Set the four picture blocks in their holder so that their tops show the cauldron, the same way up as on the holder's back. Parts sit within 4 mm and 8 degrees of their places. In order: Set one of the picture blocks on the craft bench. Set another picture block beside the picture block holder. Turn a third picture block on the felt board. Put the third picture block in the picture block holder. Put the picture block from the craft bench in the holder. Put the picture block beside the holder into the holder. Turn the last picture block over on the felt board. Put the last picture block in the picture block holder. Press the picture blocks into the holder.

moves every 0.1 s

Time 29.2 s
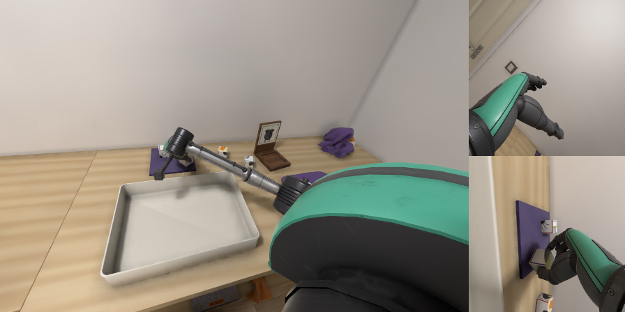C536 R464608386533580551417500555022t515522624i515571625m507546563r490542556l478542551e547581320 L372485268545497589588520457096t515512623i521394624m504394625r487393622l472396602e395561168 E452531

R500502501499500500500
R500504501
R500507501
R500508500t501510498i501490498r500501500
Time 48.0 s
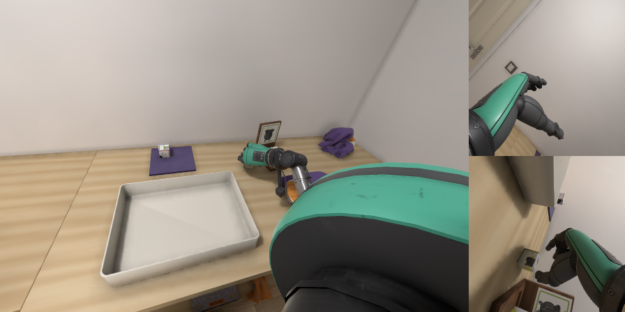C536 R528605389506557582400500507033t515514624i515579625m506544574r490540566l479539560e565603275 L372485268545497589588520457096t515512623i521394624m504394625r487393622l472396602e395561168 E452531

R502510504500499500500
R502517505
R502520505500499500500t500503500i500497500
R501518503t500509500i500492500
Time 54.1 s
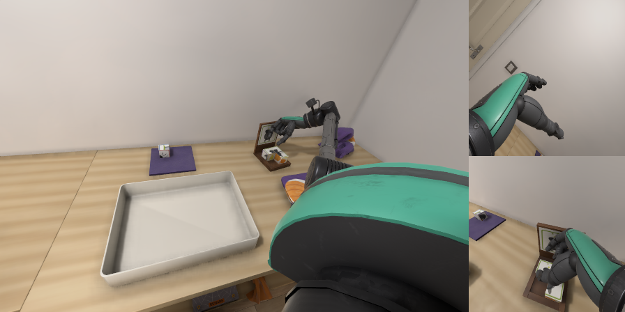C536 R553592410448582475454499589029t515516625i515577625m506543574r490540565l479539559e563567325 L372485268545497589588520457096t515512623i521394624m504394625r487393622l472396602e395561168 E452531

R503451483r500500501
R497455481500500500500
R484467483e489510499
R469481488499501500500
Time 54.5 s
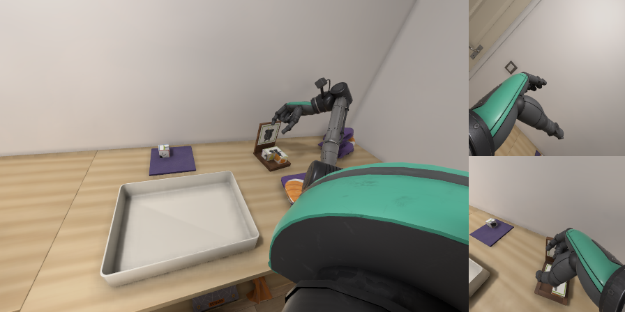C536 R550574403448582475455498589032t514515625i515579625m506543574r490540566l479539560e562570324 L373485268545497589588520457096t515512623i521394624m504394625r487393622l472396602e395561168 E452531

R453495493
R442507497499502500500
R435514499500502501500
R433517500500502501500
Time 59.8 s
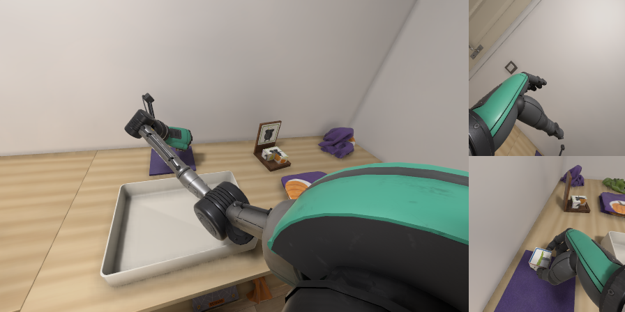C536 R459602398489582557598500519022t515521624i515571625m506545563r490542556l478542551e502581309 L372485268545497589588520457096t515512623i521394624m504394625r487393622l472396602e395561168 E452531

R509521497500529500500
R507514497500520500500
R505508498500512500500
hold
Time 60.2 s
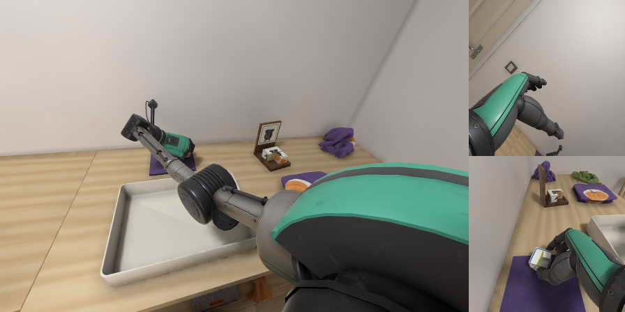C536 R462608397504581558600500494022t515521624i515571625m506545563r490542556l478542551e493570311 L372485268545497589588520457096t515512623i521394624m504394625r487393622l472396602e395561168 E452531

hold
hold
R500496500499500500500
R500493500498498500500
R500490501495494500500
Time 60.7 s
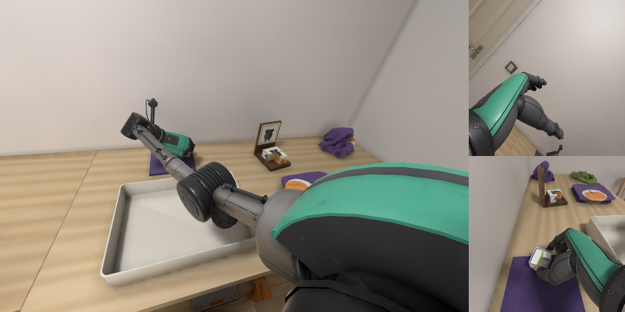C536 R462606397503582557600500494022t515521624i515571625m506545563r490542556l478542551e493569311 L372485268545497589588520457096t515512623i521394624m504394625r487393622l472396602e395561168 E452531

R501489501492488500500
R501488502487481499500
R501490503482475497500
R500493505477469494500
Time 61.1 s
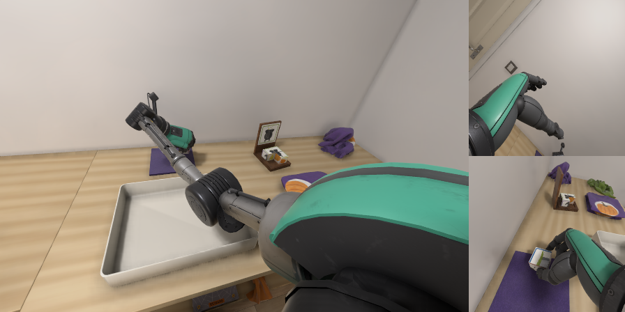C536 R461603398493591541598500518022t515521624i515571625m506545563r490542556l478542551e497573312 L372485268545497589588520457096t515512623i521394624m504394625r487393622l472396602e395561168 E452531

R499496506475465491500
R498497505476463487500
R497498505477463484500
R496498504479463481500
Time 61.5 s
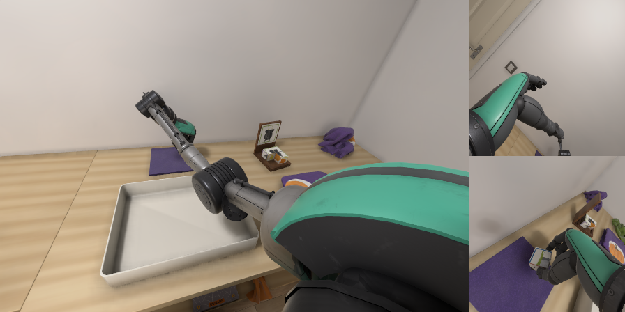C536 R461602398497600505577500564022t515521624i515571625m506545563r490542556l478542551e499568317 L372485268545497589588520457096t515512623i521394624m504394625r487393622l472396602e395561168 E452531

R495499503481463479500
R494500502485463477500
R494500502488463475500
R494501500492463473500
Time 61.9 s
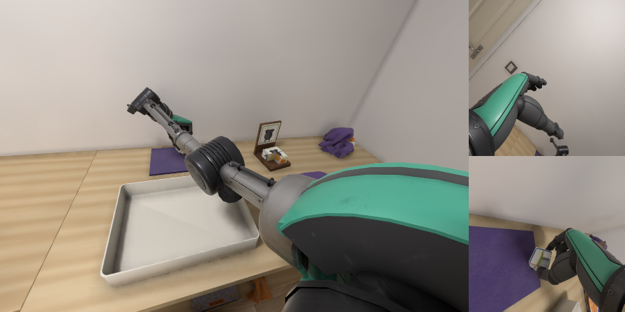C536 R460602399531594488535500594022t515521624i515571625m506545563r490542556l478542551e495557319 L372485268545497589588520457096t515512623i521394624m504394625r487393622l472396602e395561168 E452531

R494502499495463472500
R494507498498464472500
R495511497501465473500
R497514496504469477500
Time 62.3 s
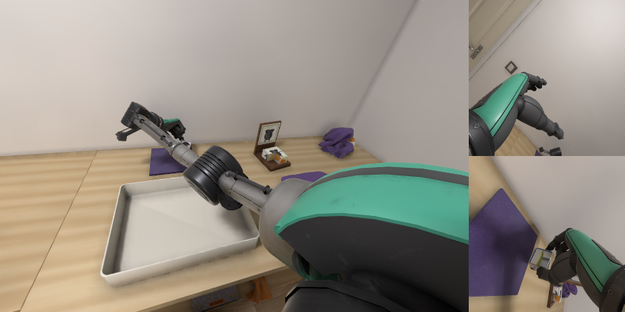C536 R459603399566575509485501599022t515521624i515571625m506545563r490542556l478542551e497565316 L372485268545497589588520457096t515512623i521394624m504394625r487393622l472396602e395561168 E452531

R499514496505474481500
R500511497505481487500
R500508498503487491500
R500504499502494496500
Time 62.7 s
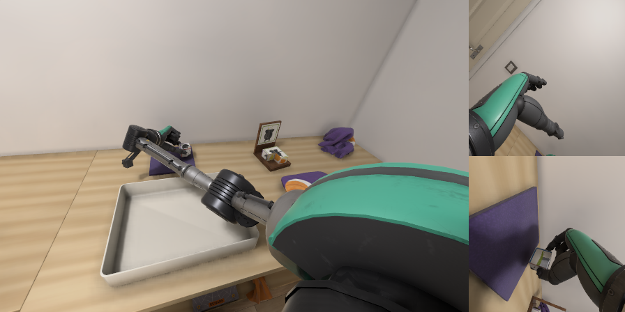C536 R459607399574559534457501590022t515521624i515571625m506545563r490542556l478542551e505577315 L372485268545497589588520457096t515512623i521394624m504394625r487393622l472396602e395561168 E452531

hold
Rt500513497r500501500
hold
hold
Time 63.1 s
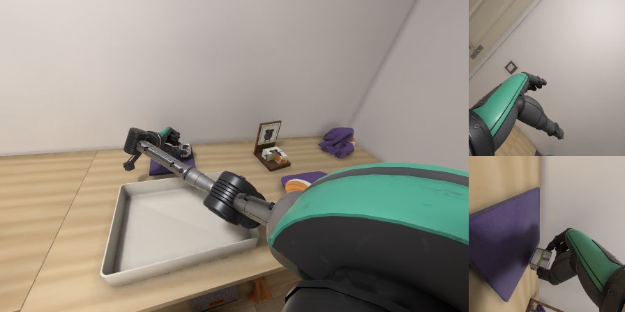C536 R459608399574557536456501590022t515521624i515571625m506545563r490543556l478542551e506577315 L372485268545497589588520457096t515512623i521394624m504394625r487393622l472396602e395561168 E452531

R500502499501500499500
R500505498502500498500
R500509498
R500509499501500498500t500510498i501491498
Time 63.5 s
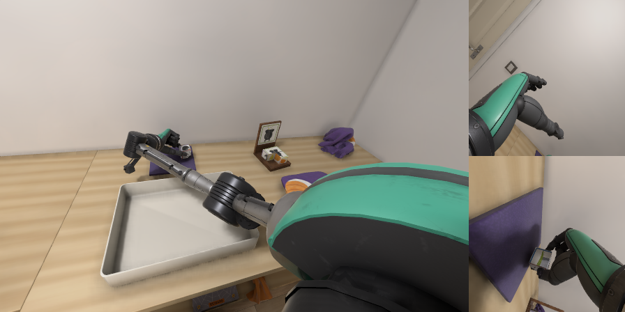C536 R459610399575556537456500590022t515521624i515571625m506545563r490543556l478542551e505578314 L372485268545497589588520457096t515512623i521394624m504394625r487393622l472396602e395561168 E452531

R501507500t500503500i500497500
R500504500t500499500i500501500
Rt500499500i500501500
Rt500498500i500502500
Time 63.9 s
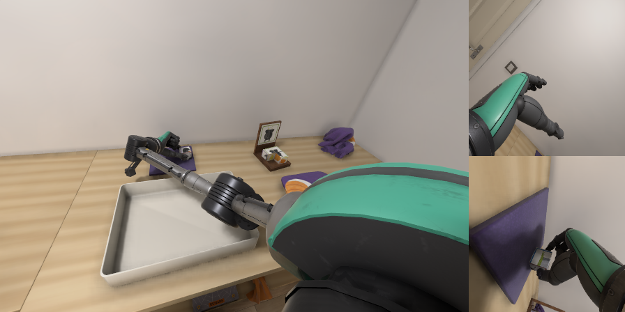C536 R459612399575554537456500590025t514519624i515573625m506545563r490543556l478542551e505578314 L372485268545497589588520457096t515512623i521394624m504394625r487393622l472396602e395561168 E452531

Rt500498500i500502500
Rt500497500i500502500
Rt500498500i500502500m500499503r500499502l500499502
R501498500i500502500m500499506r500497504l501498503
R501495500500500501500t501500500r500498506l501498505
R502491500498500504500m500500506r500499503
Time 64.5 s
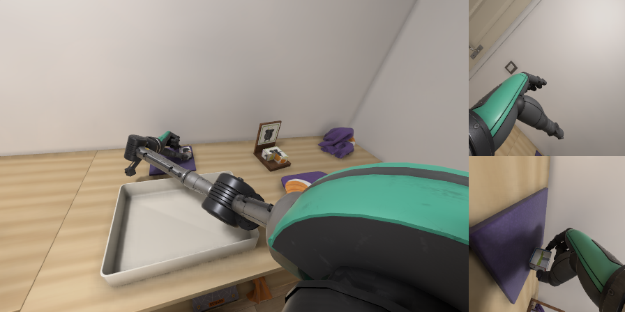C536 R459611399575555537456500590028t514517624i515576625m506544567r490541559l478540554e505578314 L372485268545497589588520457096t515512623i521394624m504394625r487393622l472396602e395561168 E452531

R503487501496500509500m500500506r500500502
R505484502492500516500t500498500i500503500r500500502l500500502e519503508
R508482504488500524500m500500503
R511482505484500531500t500498500r500500502l500500502
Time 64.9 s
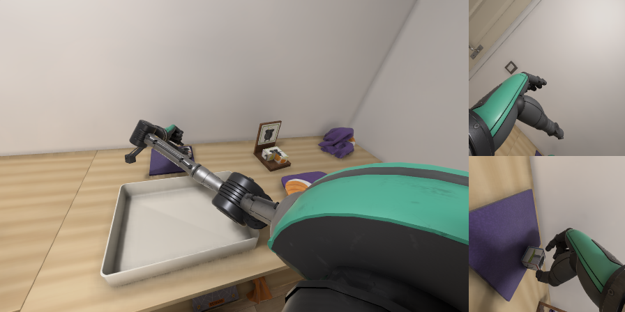C536 R460606399561573530456500590031t515515624i515578625m506544574r490540563l478539557e512579316 L372485268545497589588520457096t515512623i521394624m504394625r487393622l472396602e395561168 E452531

R513484506481500537500r500500502l500500502
R514486507479500540500r500500502
R514488507479500541500
R514490508479500541500
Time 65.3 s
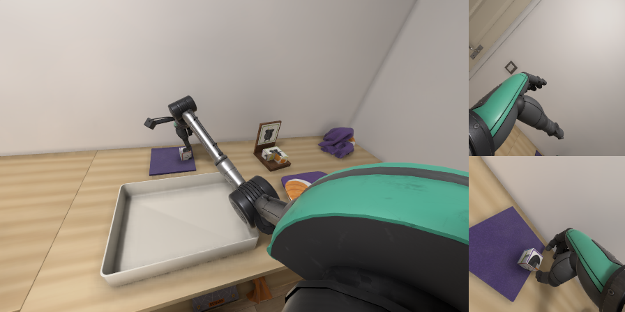C536 R463602401521597510456500590032t515515624i515579625m506544574r490540565l478539559e521583317 L372485268545497589588520457096t515512623i521394624m504394625r487393622l472396602e395561168 E452531

R514492507479500542500
R514495507479500542500
R513501506480500541500
R511507505481500537500
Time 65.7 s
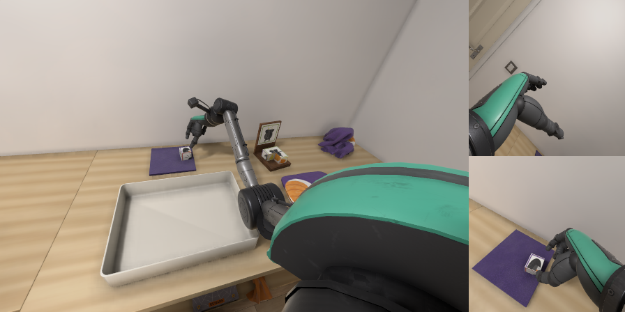C536 R467599403457588479456500590032t515515624i515579625m506544574r490540565l478539559e525585316 L372485268545497589588520457096t515512623i521394624m504394625r487393622l472396602e395561168 E452531

R508511504484500532500
R505511503488501525500
R502510501491501518500
R501507500495500510500
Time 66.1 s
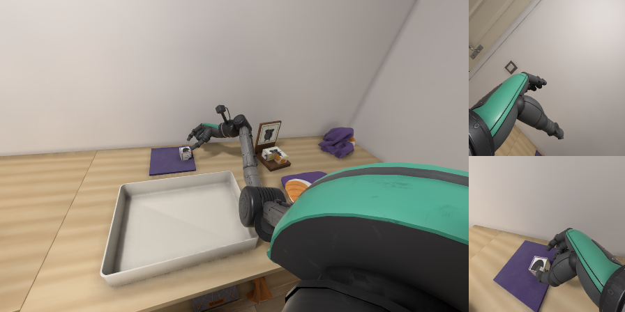C536 R468603403428561466457500590032t515515624i515579625m506544574r490540565l478539559e525585316 L373485268545497589588520457096t515512623i521394624m504394625r487393622l472396602e395561168 E452531

R500503500498500504500
hold
R500500500
hold
R500501499
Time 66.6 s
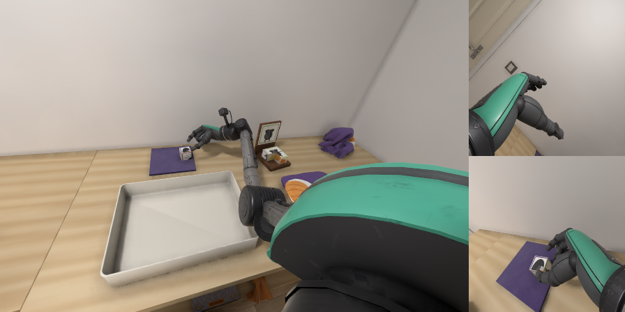C536 R468603403426557465457500590032t515515624i515579625m506544574r490540565l478539559e525585316 L373485268545497589588520457096t515512623i521394624m504394625r487393622l472396602e395561168 E452531

R499505499
R498510498
R497516497
R496519497t500503500i500497500
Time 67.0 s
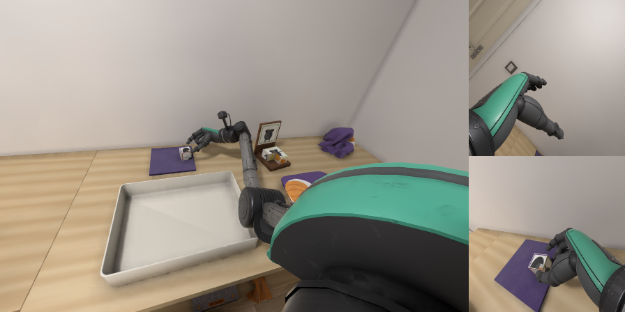C536 R467607403426558465457500590032t515515624i515579625m506544574r490540565l478539559e525586315 L372485268545497589588520457096t515512623i521394624m504394625r487393622l472396602e395561168 E452531

R497517498t500505500i500491500
R499512499t500505500i500495500
R500506499500501499500t500505500i500494500
Rt500504500i500496500
